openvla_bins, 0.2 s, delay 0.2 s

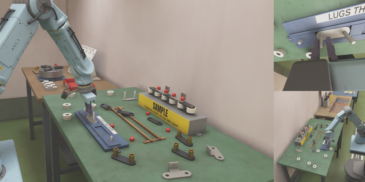R -218 83 1120, 7 94 34, 49 27 -83, 17. Base. Camera 454, 5 -96 -28

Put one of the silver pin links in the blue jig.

127 126 130 128 128 128 85 128 128 128
